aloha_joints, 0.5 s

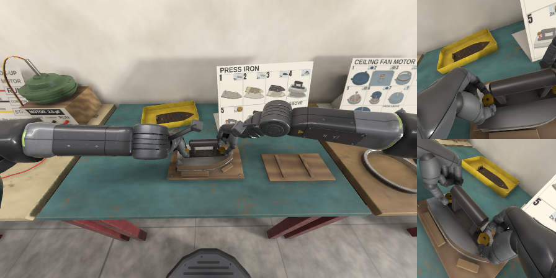R joints 107 44 -102 112 -101 44 -132, 492 -53 73, -16 24 -96, 85 53 -1, 9, tips 14 31 124, 16 64 125, 6 44 70, -10 41 62, -21 40 56. L joints 105 40 -98 126 50 -80 114, 483 83 73, 8 -28 -96, -96 -28 1, 8, tips 16 -31 124, 15 -65 125, 7 -44 70, -10 -40 62, -21 -39 56. Torso joints 179. Base. Head 0 37. Camera 165 0 479, 68 0 -73, 0 -100 0
[1.834, 0.702, -1.716, 2.207, 0.878, -1.390, 1.991, 0.08, 0.016, -0.031, 0.124, 0.015, -0.065, 0.125, 0.007, -0.044, 0.070, -0.010, -0.040, 0.062, -0.021, -0.039, 0.056, 1.874, 0.768, -1.775, 1.958, -1.759, 0.767, -2.305, 0.09, 0.014, 0.031, 0.124, 0.016, 0.064, 0.125, 0.006, 0.044, 0.070, -0.010, 0.041, 0.062, -0.021, 0.040, 0.056, 0.179, 0.000, 0.000, 0.000, 0.000, 0.649]

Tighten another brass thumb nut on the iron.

[1.842, 0.870, -1.741, 1.999, 1.410, -0.786, 0.761, 0.00, 0.015, -0.043, 0.121, 0.017, -0.053, 0.121, 0.007, -0.044, 0.065, -0.010, -0.040, 0.058, -0.021, -0.041, 0.052, 1.803, 0.563, -1.687, 2.129, -2.270, 1.493, -1.048, 0.00, 0.016, 0.042, 0.121, 0.017, 0.052, 0.121, 0.006, 0.044, 0.065, -0.010, 0.041, 0.057, -0.021, 0.040, 0.053, 0.179, 0.000, 0.000, 0.000, 0.000, 0.649]
